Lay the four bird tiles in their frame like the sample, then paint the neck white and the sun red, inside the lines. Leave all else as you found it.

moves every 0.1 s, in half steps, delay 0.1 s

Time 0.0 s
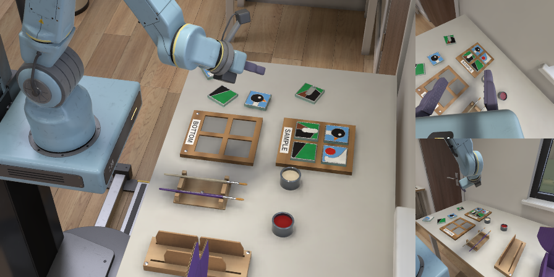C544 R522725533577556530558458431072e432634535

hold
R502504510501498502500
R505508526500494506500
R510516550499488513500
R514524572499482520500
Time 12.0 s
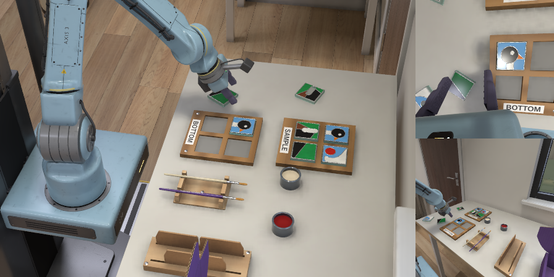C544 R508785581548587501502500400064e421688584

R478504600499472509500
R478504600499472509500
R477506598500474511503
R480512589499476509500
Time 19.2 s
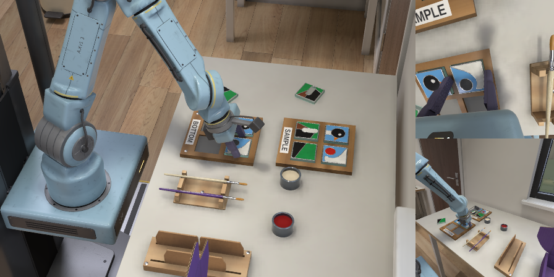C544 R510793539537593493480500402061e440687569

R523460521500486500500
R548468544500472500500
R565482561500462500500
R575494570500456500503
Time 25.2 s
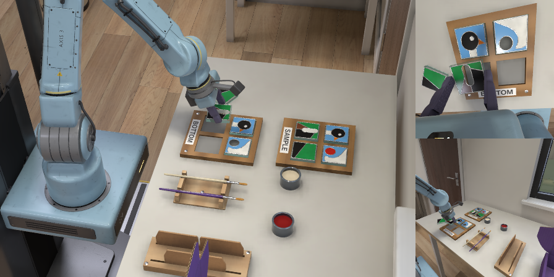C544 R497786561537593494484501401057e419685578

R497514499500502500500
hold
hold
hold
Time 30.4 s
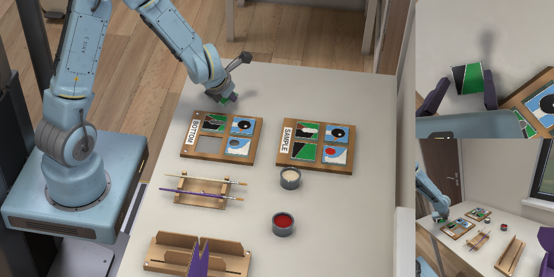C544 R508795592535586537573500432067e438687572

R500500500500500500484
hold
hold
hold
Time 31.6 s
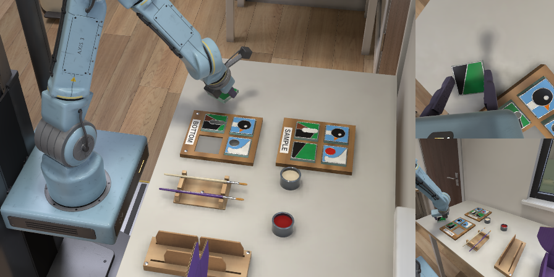C544 R507789591534586538574500433057e435686569

R483472415500470500500
R480490401501462502500
R480498394501460502500
R480502394501460502500
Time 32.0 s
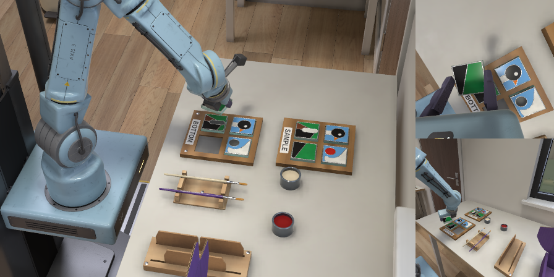C544 R504784572524586545588500453057e433683558

R480506401500462500500
R482512411500466500500e546512485
R486522441501478502500
R497528475501490502500
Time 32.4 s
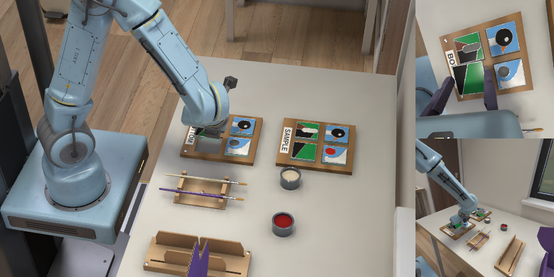C544 R499786551512586550597500478057e441684552

R500520494
hold
R500500500
hold
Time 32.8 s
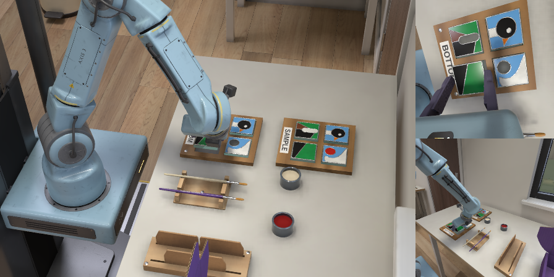C544 R499789550510586551598501480057e446686553

hold
hold
R502506499499500498500
R503510497
R501510497
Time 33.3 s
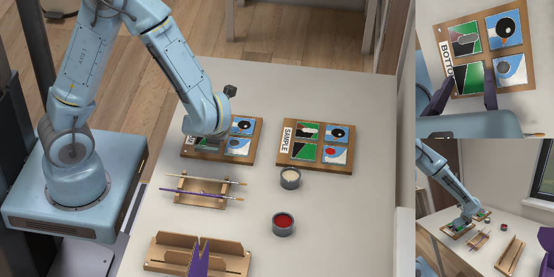C544 R500790550510586550598500480057e446686553

R500508500
R500508500
R500508500
R500506500
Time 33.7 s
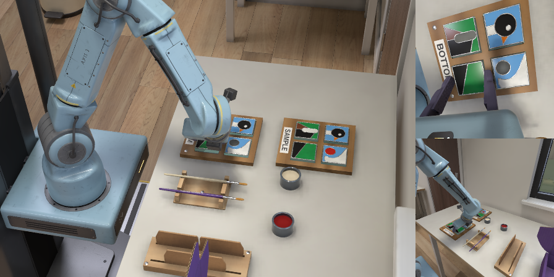C544 R500792549510586550598500480057e448687553

R500506500
hold
hold
R500502500499500498510
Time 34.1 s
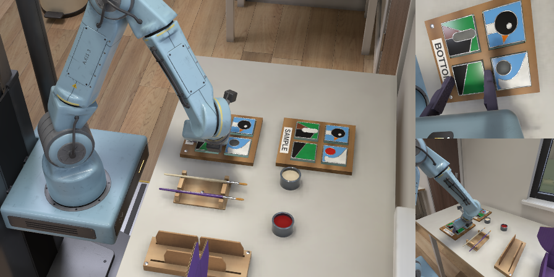C544 R500793549510586550598500480057e449687553

R500502500499500498504
R501500502500500500500
hold
R500500500
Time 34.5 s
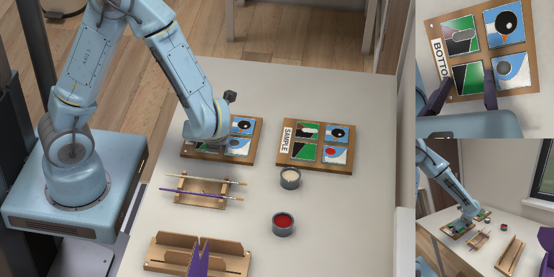C544 R500793549511586550598499480061e449687553

hold
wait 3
R502480499
R501458497500502500496
R499438485502516499500
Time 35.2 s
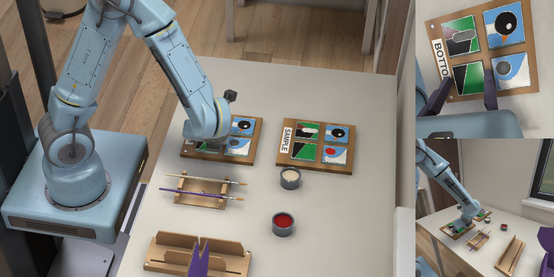C544 R500792549511586550598499480061e448687553

R498430471504532499492
R495438457506546498500
R493450447507554497494
R493456443507560495500
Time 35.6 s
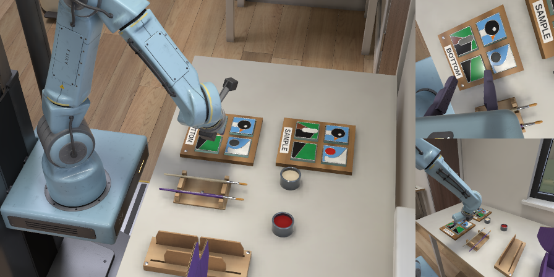C544 R499778544522585549591499460052e433681547

R493456441507560495494
R493456441505560496500
R492456439504560494494
R493456441504558492500
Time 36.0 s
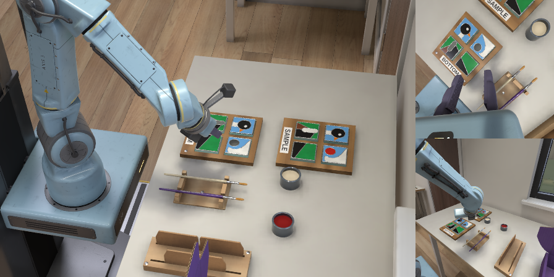C544 R498768531545581537564500423040e414679538

R492456439504560492493
R491456437504562492500
R490456438502560493494
R491458441502556493500
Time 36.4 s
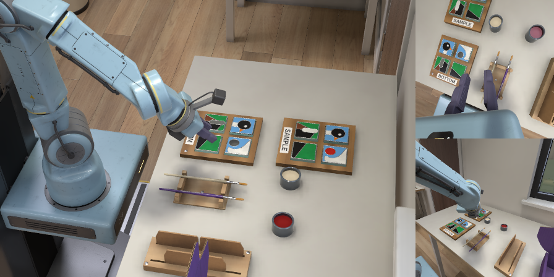C544 R496758517562577515525500403027e397679534

R491462448500552494500
R492470456500542494500
R493480471500530496500
R496488482499516498500
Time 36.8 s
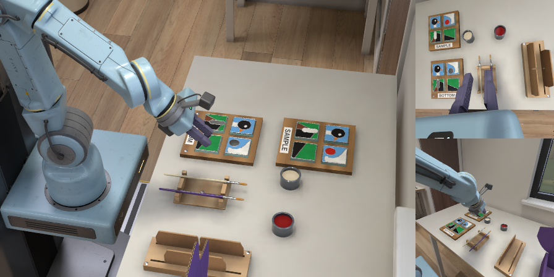C544 R494750506567574491487500401022e391680541

R498496494500506500497
hold
R501502502500500500500
hold
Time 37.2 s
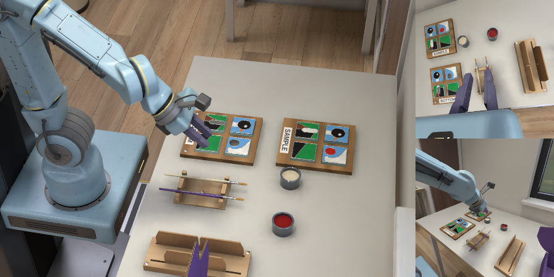C544 R493748504566573486480500402022e391680543

R500500500
hold
hold
hold
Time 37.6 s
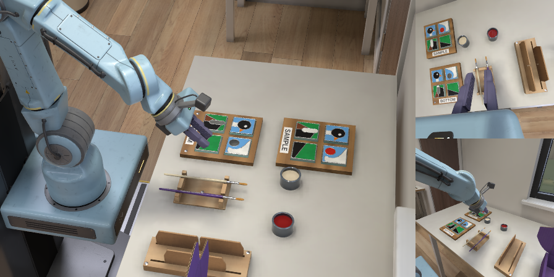C544 R493749504566573486480500402019e391680543

R500502500
R500508500e499510496
R500520500e497522497
R500532500e497536499
R500544500e502542499
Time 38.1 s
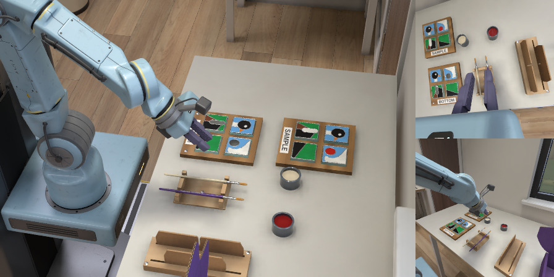C544 R493752504566573486480500402019e391682542

R500552500e503542497
R500550500e503540497
R500544500e502540499
R500540500e500540500
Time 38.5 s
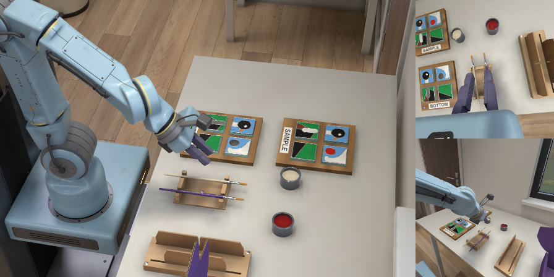C544 R493763504566573486480500402019e391691542

R500540500e500540500
R500536500e500540500
R500538500e500540500
R500540500e500540500
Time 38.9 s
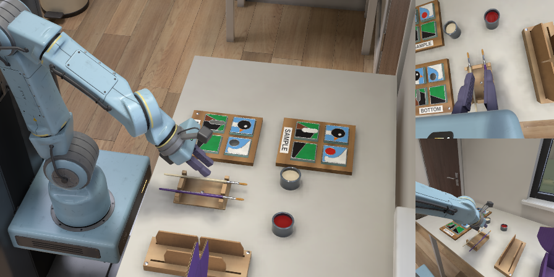C544 R493771504566573486480500402019e391700542

R500540500e500540500
R500540500e500540500
R500538500e500540500
R500538500e500540500
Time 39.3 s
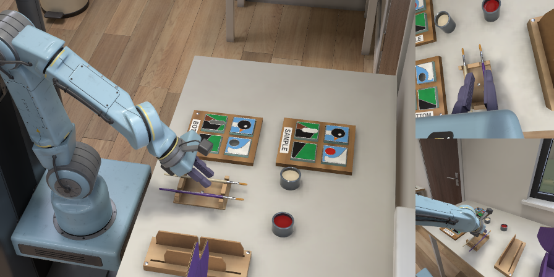C544 R493780504566573486480500402019e391708542

R499536498e498540501
R500532500e497542503
R500520500e495532504
hold
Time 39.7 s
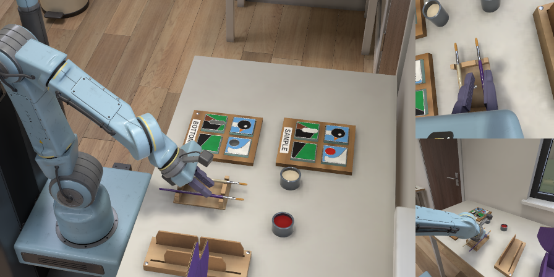C544 R493787504567573486480500402019e391717542

hold
hold
hold
hold
R503510501
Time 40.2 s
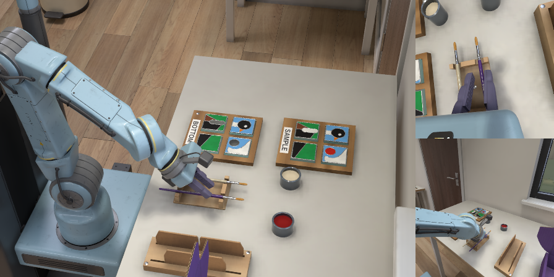C544 R493788504567573486480500402019e391719542

R506518504
R504520505
R501516502
R500512500
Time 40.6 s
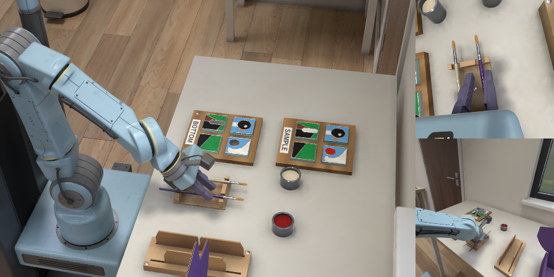C544 R494791504566573486480500402019e392719542

R500508500
R500506500502498499500
hold
R500500500500500500500
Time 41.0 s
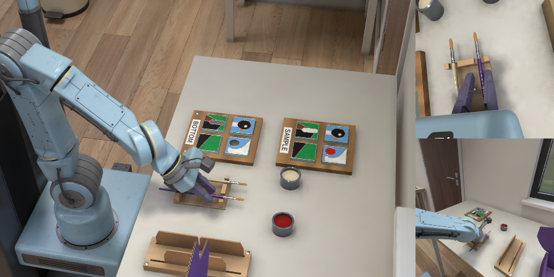C544 R494792504567573487480500402019e393719541

R500500500500500500481
R500500500500500500500
R500500500
hold
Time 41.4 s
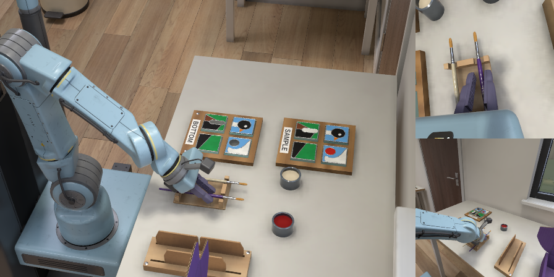C544 R494793504567573487480501402011e393719540

hold
hold
hold
hold
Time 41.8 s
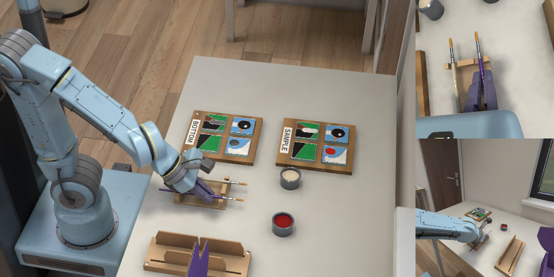C544 R494792504567573487480501402006e393719540

R500482500
R503462501501500502500
R517444504502492512500
R531440510502482523500
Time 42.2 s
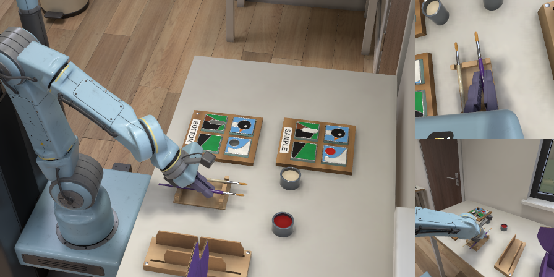C544 R494787505566574488481501402006e392719542

R545452513503472535500
R555470516503468542500
R562480517500466545500
R560480518498464546500
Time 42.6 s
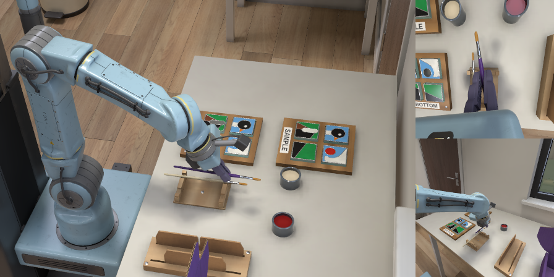C544 R505778508544590501503500400006e406718541

R559480516493464545500
R559478514491464544500
R559476514489466545500
R560478512485466544500
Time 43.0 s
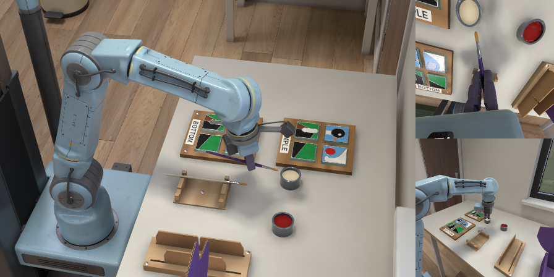C544 R518773511511599504530500405006e432720538

R559482510481466541500
R555488509482468537500
R538506509486478525500
R517522504493490511500
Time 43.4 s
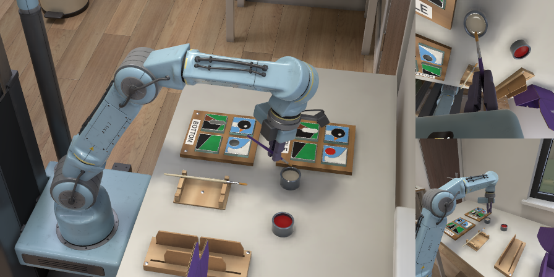C544 R530770513483598490552500415006e458731538

R502516499
hold
R498498501500500500500
R500500500
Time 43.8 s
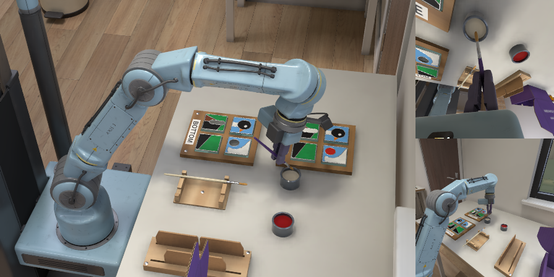C544 R531772513481597488554500416006e462733538

hold
hold
hold
R501514502500498500500
R501526504
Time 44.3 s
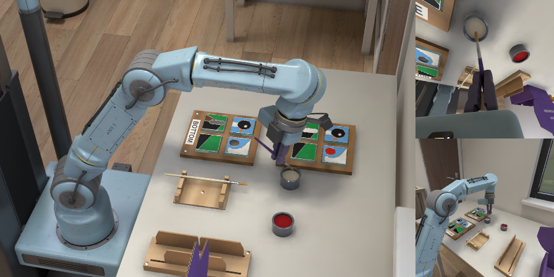C544 R531773513481597488554500416006e462733538

R501530502500498500500
R500526500
R500520500
R500514500
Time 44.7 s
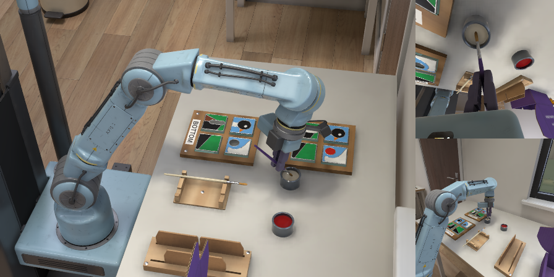C544 R531779514481597488555500417006e461733539

hold
hold
R500492500
R500484500
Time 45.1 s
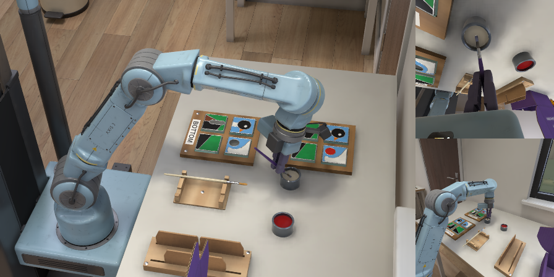C544 R531780514481597488555500417006e461733539

R500484500
R500486500
R500488500
R500492500
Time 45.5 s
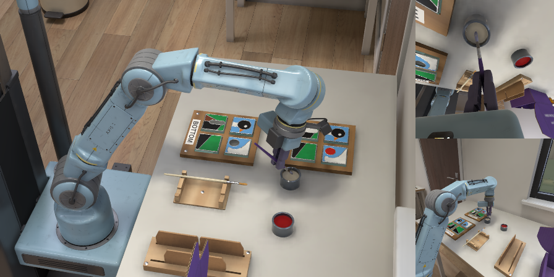C544 R531777514481597488555500417006e461733539

R500496500
hold
hold
hold
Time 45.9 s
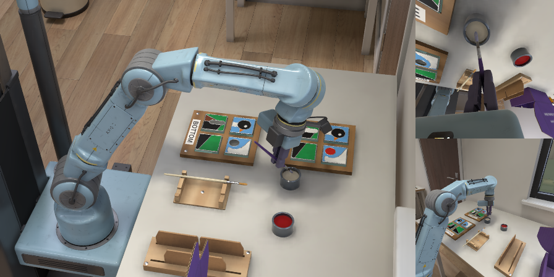C544 R531776514481597488555500417006e461733539

R500482500
R496464506498498501500
R480466531492486507500
R462476559489474515500
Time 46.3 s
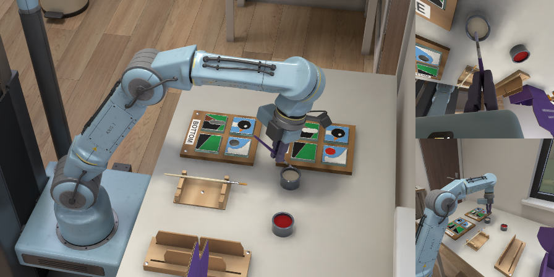C544 R530771515481597486557500418006e461733539

R450484577484468521500
R445490580481466522500
R444492585478464521500
R447494582478464517500
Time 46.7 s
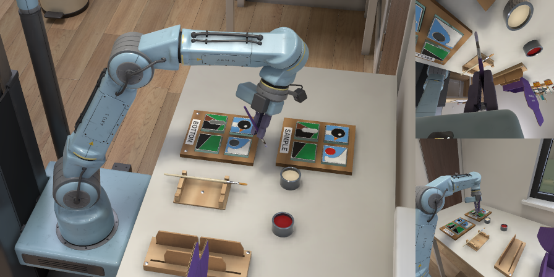C544 R519768531472591468575500434006e453728548

R448494584478464515500
R448492584476464515500
R450492583475464514500
R452494582474466512500
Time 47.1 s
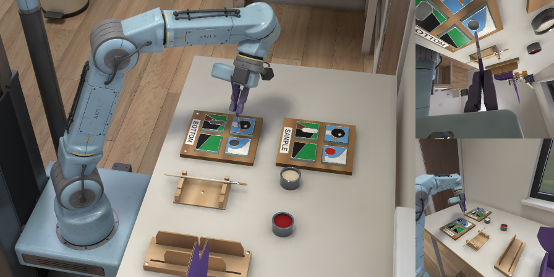C544 R508766549475580445591500458006e443724555

R454502577476468509500
R462510563479474506500
R476520539487484505500
R493526515494494502500
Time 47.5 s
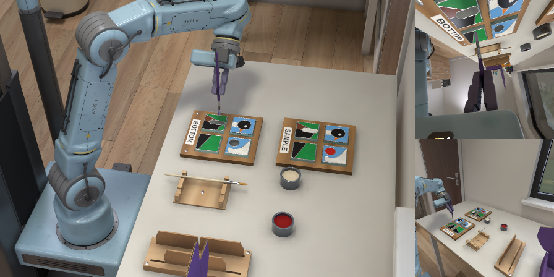C544 R498767565485568428598499479006e436723561

R499518503
hold
hold
hold
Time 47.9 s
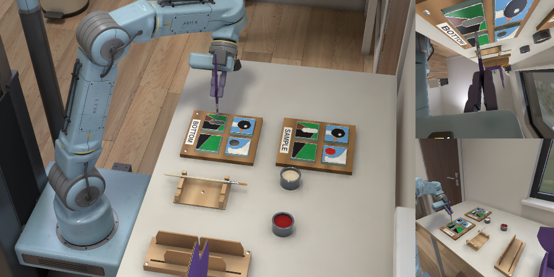C544 R498770566485567427598500480006e436723562

hold
R511510494
R520518490503500501500
R514520493
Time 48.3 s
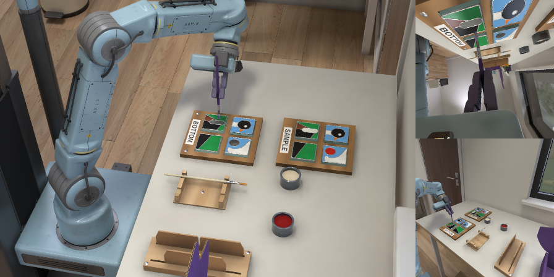C544 R499772565485567427598500480006e437723562

R504514499
R500510500
R500506500
hold
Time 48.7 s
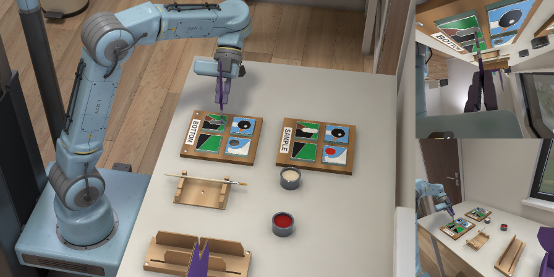C544 R501775564485567428598500480006e438724562

hold
hold
hold
hold
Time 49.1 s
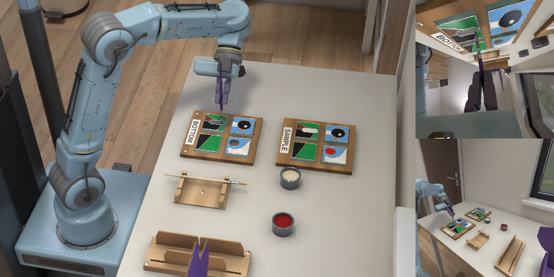C544 R501775564485567428598500480006e438724562

R484502504
R469502507
R460502508
R466502506
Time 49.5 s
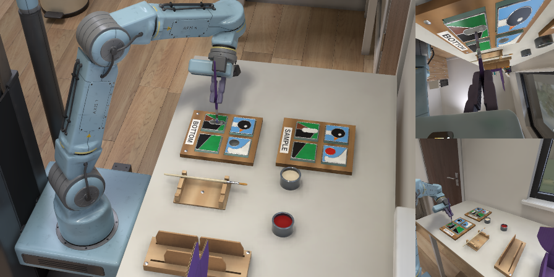C544 R496775565485567428598500480006e436723561

R496502500
R529502493
R550502490
R543502490499498498500
